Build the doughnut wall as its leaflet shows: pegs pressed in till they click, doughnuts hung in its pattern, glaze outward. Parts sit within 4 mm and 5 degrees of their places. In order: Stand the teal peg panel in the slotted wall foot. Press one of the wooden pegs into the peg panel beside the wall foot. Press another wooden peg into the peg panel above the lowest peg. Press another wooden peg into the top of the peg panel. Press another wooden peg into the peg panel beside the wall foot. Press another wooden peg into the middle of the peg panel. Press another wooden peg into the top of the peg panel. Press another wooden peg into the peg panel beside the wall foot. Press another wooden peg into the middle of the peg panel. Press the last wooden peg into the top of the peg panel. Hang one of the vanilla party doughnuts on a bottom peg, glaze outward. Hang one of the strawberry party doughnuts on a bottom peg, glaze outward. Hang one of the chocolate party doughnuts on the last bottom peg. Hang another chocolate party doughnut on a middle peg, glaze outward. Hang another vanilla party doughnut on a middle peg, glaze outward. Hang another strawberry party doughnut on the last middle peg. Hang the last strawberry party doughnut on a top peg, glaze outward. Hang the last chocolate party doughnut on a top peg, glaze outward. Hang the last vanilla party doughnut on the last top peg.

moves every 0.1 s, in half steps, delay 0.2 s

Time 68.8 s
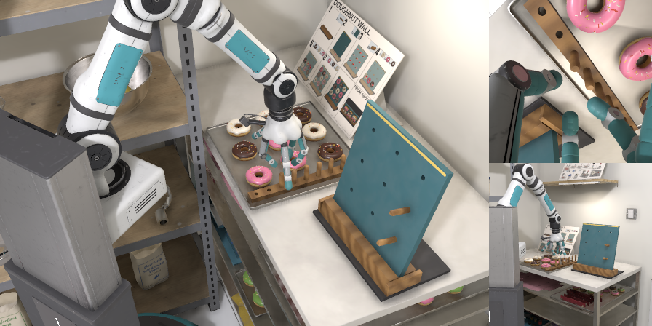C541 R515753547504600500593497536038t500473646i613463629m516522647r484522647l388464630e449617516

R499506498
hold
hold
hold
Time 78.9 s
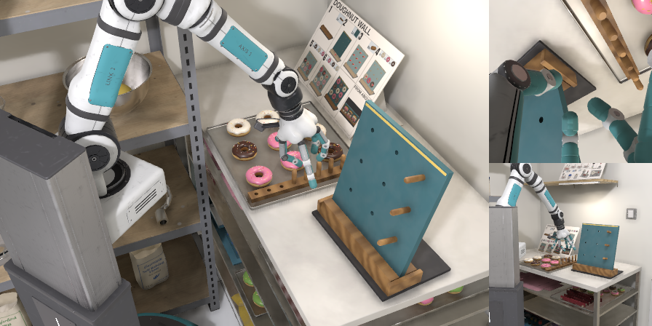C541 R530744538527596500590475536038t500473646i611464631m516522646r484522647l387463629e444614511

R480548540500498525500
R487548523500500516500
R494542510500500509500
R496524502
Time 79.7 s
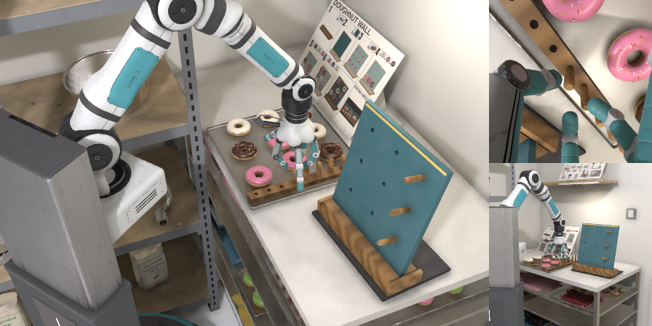C541 R523759552500600499593501537038t500473646i611464631m516522646r484522647l387463629e458625521

R500526496502500499500t500504500m498497500r503496500
R498532496
R499530498t500504500m498497500r503496500
R497524499t500504500m498497500r503496500
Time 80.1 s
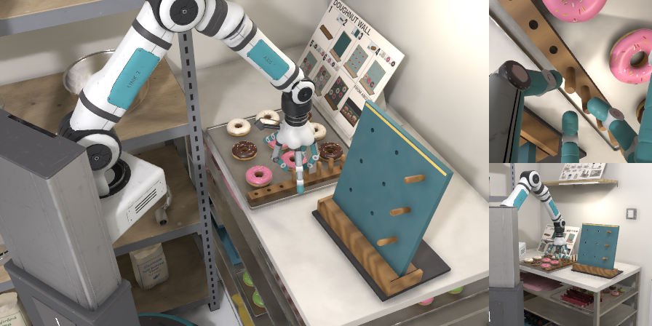C541 R523762551500600500593500537036t500474646i612464630m515521646r485521647l387463629e460626521

R499516498t500504500m498497500r503496500
R499506498t500504500m498497500r503496500
Rt500504500m498496500r504496500
Rt500504500m498496500r504496500
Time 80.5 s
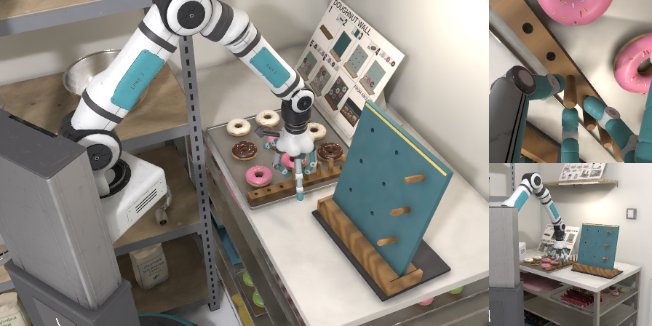C541 R523768551500600500593500537026t500479646i612463630m513518646r488516647l387463629e462628522

Rt500504500m497496500r504496499
Rt500504500m497496500r503495499
Rt500504500m497496500r503495500
Rt500505500m497496500
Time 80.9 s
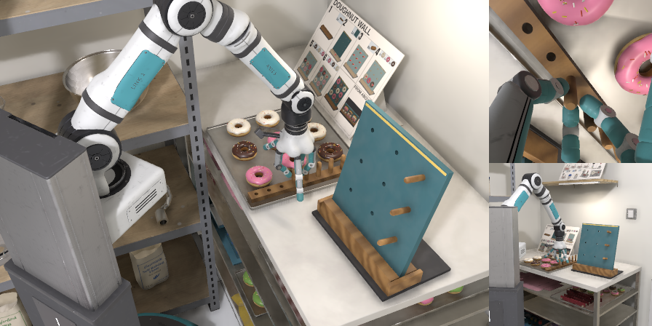C541 R523768551500600500593500537015t500484646i612463630m510514646r492511647l387463629e462629522

Rt500506497m497496497r503496497l501500501
Rt500518487i498501502m490487489r510487488l505502504
Rt500528477i495502505m484479480r516478479l506502505
Rt500530475i492503507m483477479r517477477l506502505
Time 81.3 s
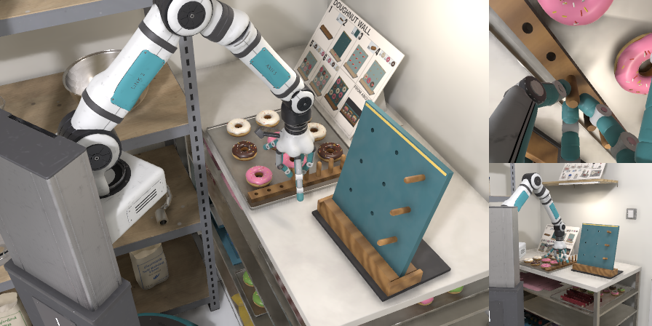C541 R523768551500600500593500537010t500487647i612463630m509511647r494509648l387463629e462628522

Ri492502506r517478478l506502505
Rt500528477i493502505r516478479l506502505
R497496499i494502505m483476479l506502504
R497478499t500527478i494502504l506502504
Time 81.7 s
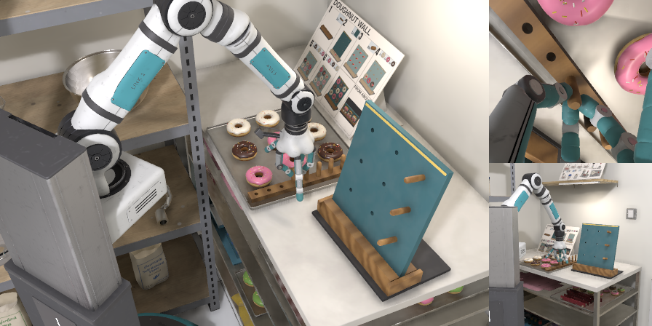C541 R523768551500600500593500537006t500489645i605466636m508511646r495507645l394466635e462629522

R499454498i494502504l506502504
R501434493500500496500i496501502l507502504
R501424486502500490500i496501502m484476479l507502504
R505434470503496480500i497501502l506502503
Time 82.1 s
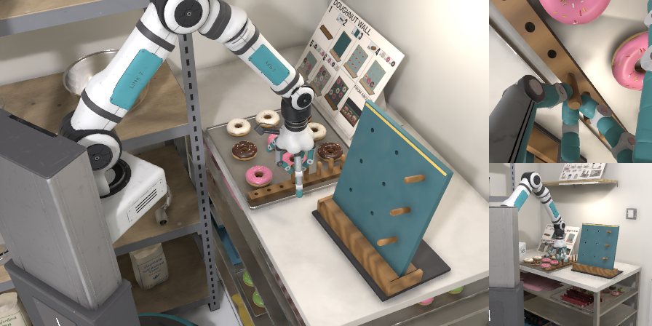C541 R523763551500600500593500537006t500489645i598468641m508511646r495507645l401468640e460626521

R511452456503492471500i496501502l505502503
R512476446503492467500
R515492442504494466500
R516500441506492465500i498501501r516479480
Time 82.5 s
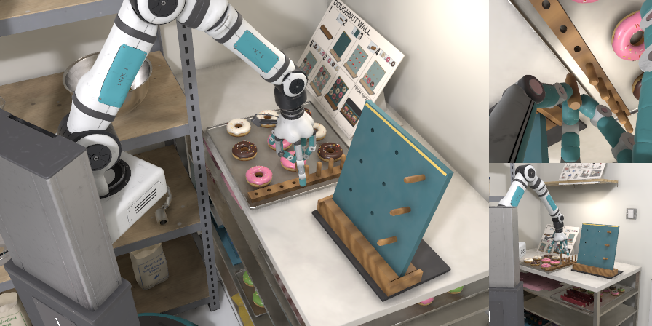C541 R525750546514599502591487539006t500489645i594469643m508511646r495507645l409470644e449617515

R517500439508492464500
R515498435511494465500
R517498434511494465500
R520498431513496466500
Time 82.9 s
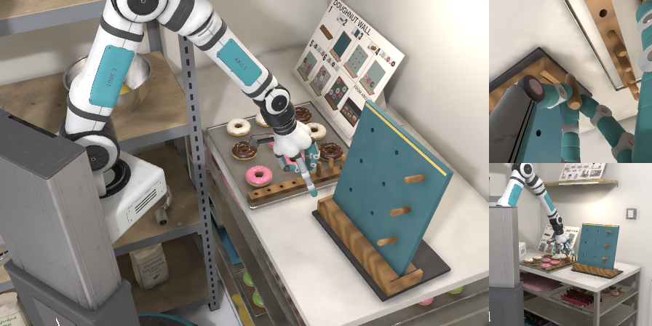C541 R529750533538592508582462543006t500489645i591470645m508511646r495507645l411471645e444613508

R521498430514496467500
R520500431516498466500
R520500431519498467500
R520500431520500469500
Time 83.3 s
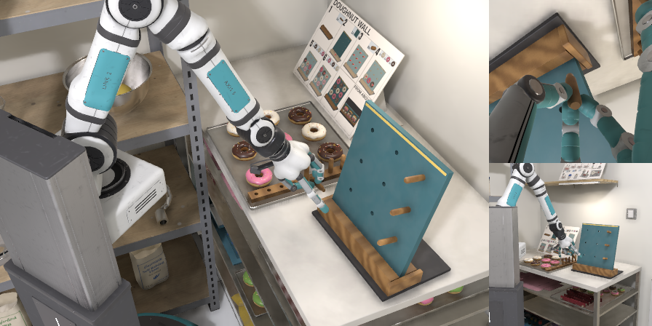C541 R534749520559579518568439541006t500489645i590471645m508511646r495507645l411471645e444613502

R520500435520500469500i499500500m483475478r517479480
R519500438520500469500
R520500440522500470500
R519502442523500472500
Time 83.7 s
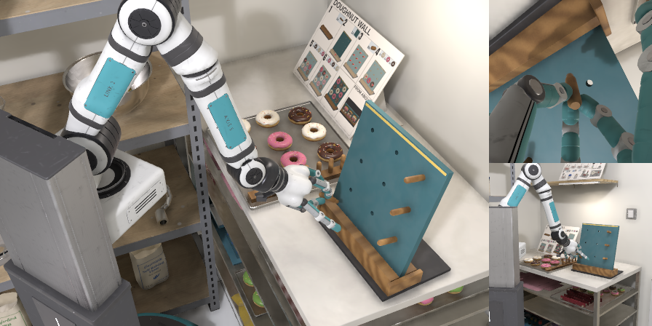C541 R538749506575560528552420532006t500489645i590471645m508511646r495507645l411471645e453617492

R519502447523500472500
R523502458520500474500
R528504472516500478500
R532508488509500484500
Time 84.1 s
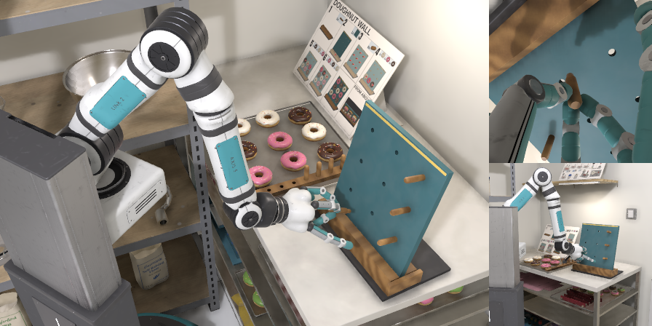C541 R543749493585537536533407517006t500489645i589471645m508511646r496507645l411471645e464627479

R533508498506500490500
R521504505
hold
R498498501
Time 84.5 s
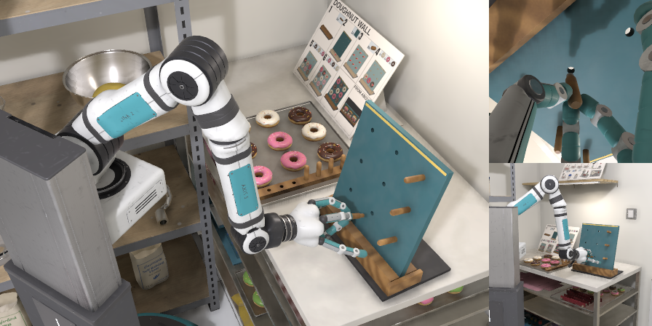C541 R550750489589524539522403509006t500489645i589471645m508511646r496507645l411471645e471636473

hold
R500498500502498499500
R510498497504486498500
R518500495505478497500
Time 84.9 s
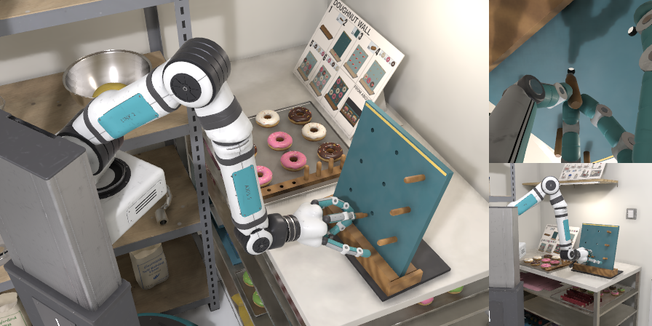C541 R551750490589523539521403509006t500489645i589471645m508511646r496507645l411471645e472637474

R517502498503482496500
R513502502
R511500508t501527479m483475477r516480480
R509500509
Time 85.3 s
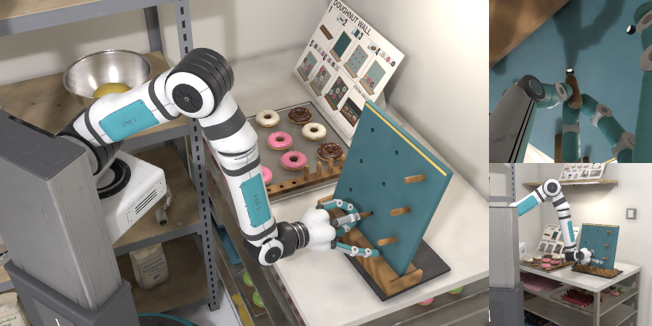C541 R554751489585520549519402509006t500489645i589471645m508511646r496507645l411471645e473640470

R508502507
R510502506
R511502508
R513500507
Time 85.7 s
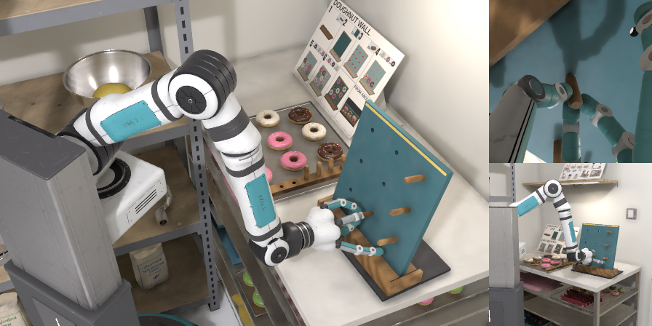C541 R556751491584520550518402509006t500489645i589471645m508511646r496507645l411471645e474641470

R514500509
R514502509
hold
Rt501526479m482475476r515481482
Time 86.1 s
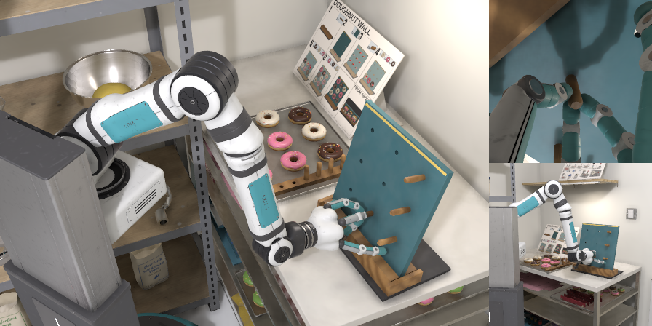C541 R558752491584520550518402509005t500489645i589471645m509510646r496507645l411471645e475642471

Rt500523481m486481483r512483484
R495500507
Rt500495504i523493484m501503503r498504505l477492484
Rt500497504m500501503r499503505
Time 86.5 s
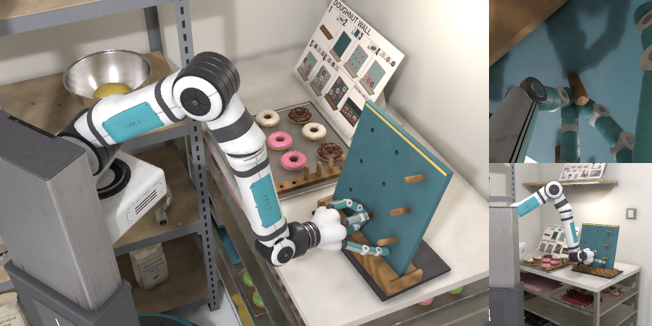C541 R559752491584520550518402509000t500494642i589471645m506507643r497502642l411471645e476643471

Rt500495503m499499502r500501504
Rt500500499m498498499r503497503
Rt500506497i501500500m496494496r504495498l499500500
R496500505t500503499i498501502m499498498r502499497l502501502
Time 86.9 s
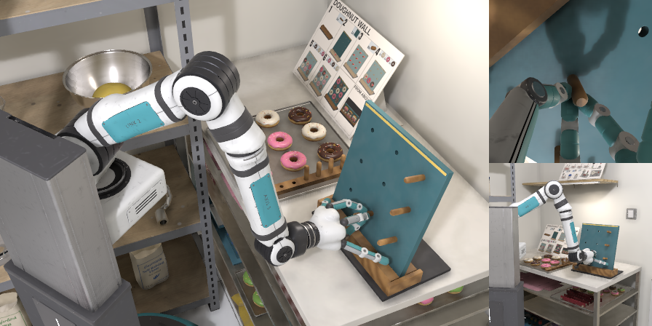C541 R559752491584520550518402509004t500489646i611464630m508510648r496504647l389464631e476642471

R493498504t500500501i496501503m501501500r499502497l503501503
R493498504i498501502m501501500r499503498
R492498502t500499500i499500500m501501500
Rt500499499r499503500
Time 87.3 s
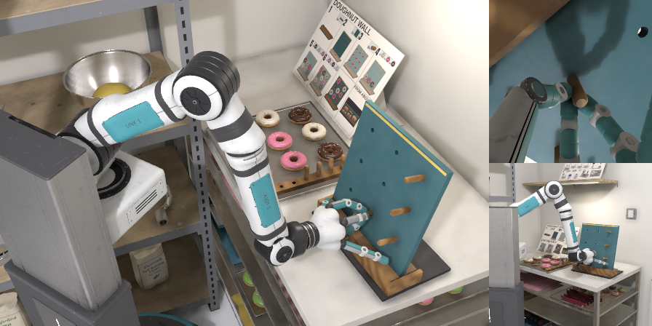C541 R559752491584520550518402509004t500489646i609465632m508512648r496504646l391464633e476642471

R491496500t500497499i499500500m503502499r498504500
R479494495498502501500t500493499i502499499m505504499r495508501l499500499
R465490489497506504500t500488500m506507499r493511501l498499498
R449486489494510506500t500488500i503499498m506508500r492512501l497499497
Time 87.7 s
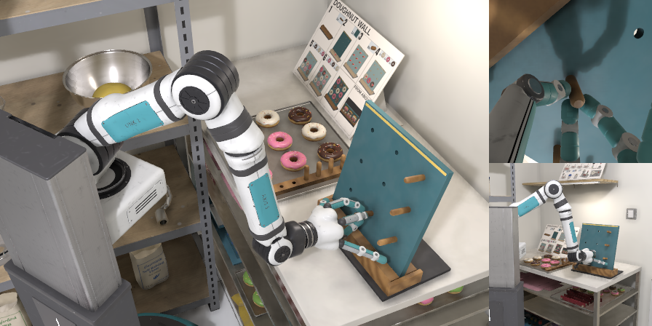C541 R557751491584520550518402509011t500486646i608465632m510514647r494507646l391464633e475642471

R441484495491512509500t500491501r493510501
R448486514483510516500t500497500i502500498l496499496
R464490535478506523500
R478496552476504527500i501500499
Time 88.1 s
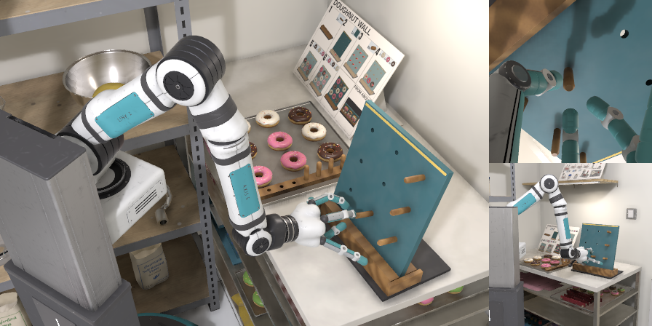C541 R547749490586528542525404513036t500473646i612464630m516521647r486519647l391464633e469635472

R485498560476502527500l498499498
R486498564477500528500t500500501
R487498566477500528500
R487496568476500531500l496499496
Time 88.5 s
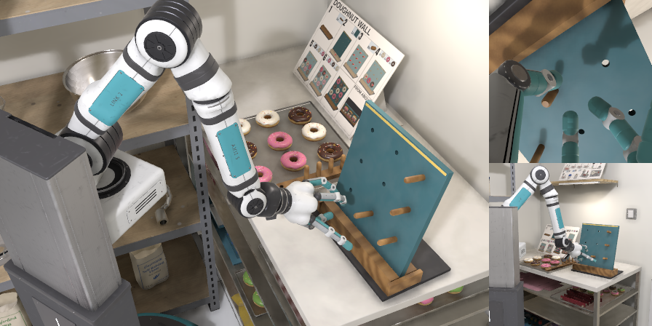C541 R542749500580550533543414528038t500473646i613464629m516522647r484522647l391464633e460623485

R487498570478502530500
R488498572478502532500
R487500573481504533500l497499498
R488498572483506532500
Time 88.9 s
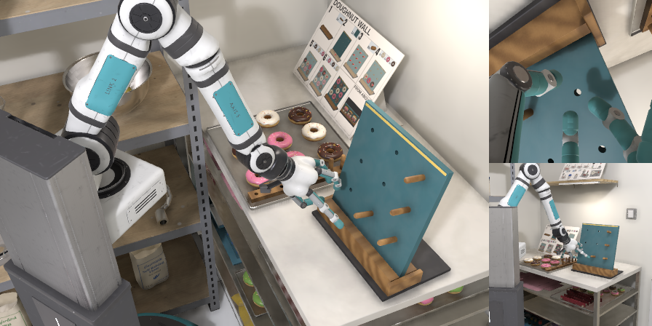C541 R540750515567571522560431541038t500473647i613464629m516522647r484522647l391464632e451616497

R487500573484506534500l497499497
R486500571487506534500
R487502568489508535500m499500500
R487502566490508537500
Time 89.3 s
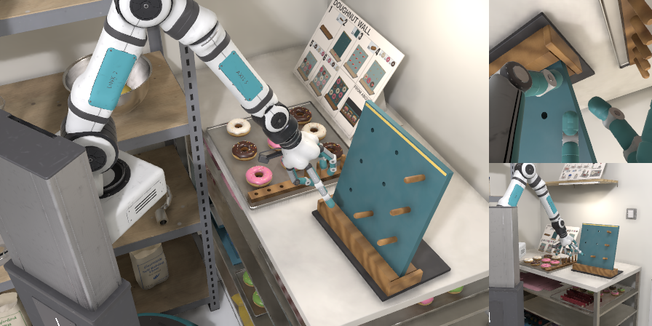C541 R537750530547587511576453545038t500473647i613464629m516522647r484522647l388464630e447614506

R488502563492508536500
R489502560494510535500
R490504558496510536500
R491512548499508532500
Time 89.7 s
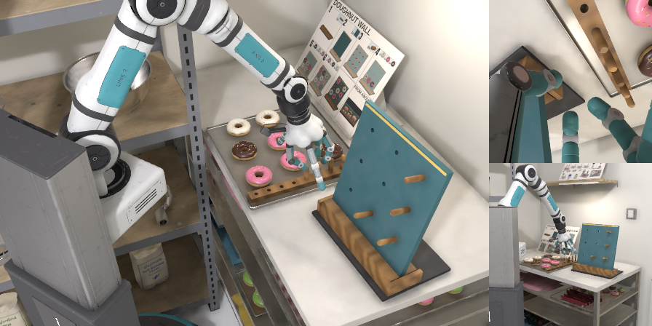C541 R534751544524597502588478542038t500473647i613464629m516522647r484522647l387463629e451618514

R493524538500506525500
R496534522500504516500
R497536511500502509500
R498524501
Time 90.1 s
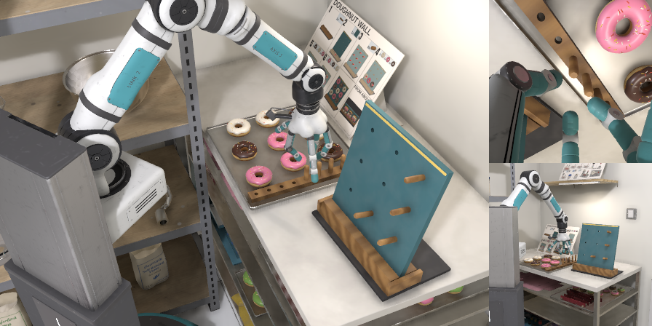C541 R532755554503600500593498537038t500473647i613464629m516522647r484522647l387463629e459625521

hold
hold
hold
R498512496t500503500m499498500r502498500
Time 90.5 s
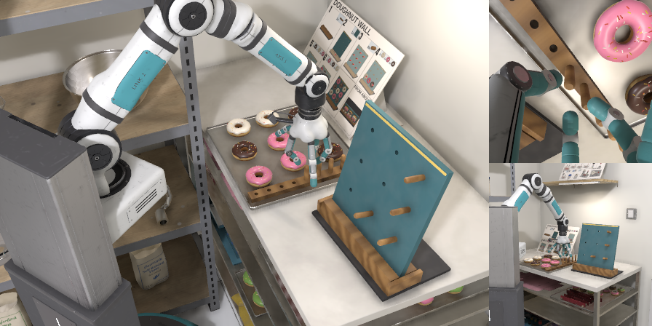C541 R532759555500600500593500537038t500473647i613464629m516522647r484522647l387463629e463629523

R498526496t500506500m497495500r504495500
R498534496
R499532498502500499500t500506500m497495500r504495500
R499524498t500506500m496495500r504495500
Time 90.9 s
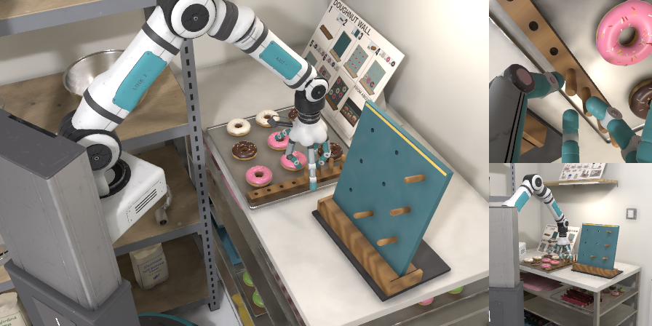C541 R532763555500600500593500537031t500477647i613464629m514519647r486519647l387463629e464630523

R499514498t500506500m496495500r504495500
R497506499t500506499m496495499r504494499
R497502499t500506499m496495499r504494499
Rt500506500m497495500r504495500
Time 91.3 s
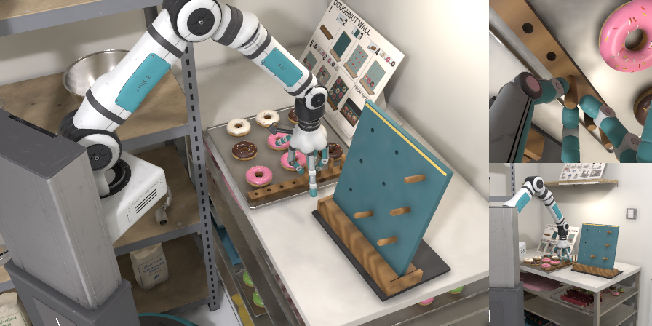C541 R532768554500600500593500537017t500484647i613464629m510514647r491513647l387463629e466633524

Rt500501499m499499499r501498499
Rt500513492i497501503m493490493r507490492l503501503
Rt500524481i494502505m487482484r514481483l506502505
Rt500531474m483476478r518476477l506502505
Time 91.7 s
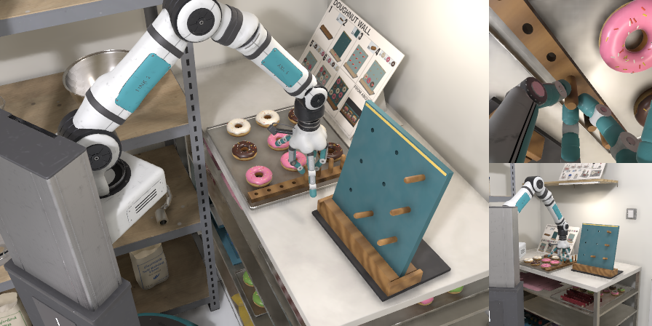C541 R532768554500600500593500537011t500487647i613464629m508511647r492511648l387463629e466633524

Ri494502505m483477479r517477478l506502505
R499486498t500529476i494502505l506502505
R497466499i494502505l506502505
R498442496t500528477i494502504l506502504
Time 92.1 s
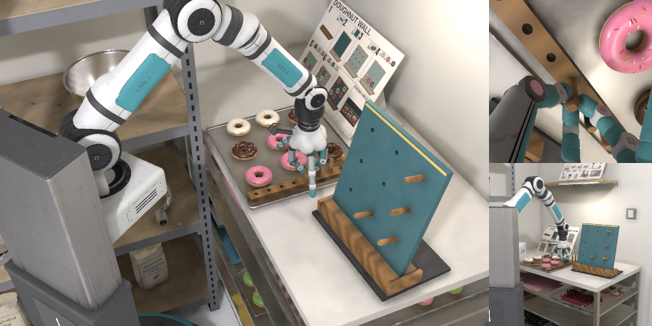C541 R532768555500600500593500537007t500489645i606466635m508511646r494509646l394466635e467633524

R500426491500498496500i493502504l506502504
R502422478500498487500i493502504
R505430463500496475500i493502504l505502503
R508446451503496467500i493502504m483477479
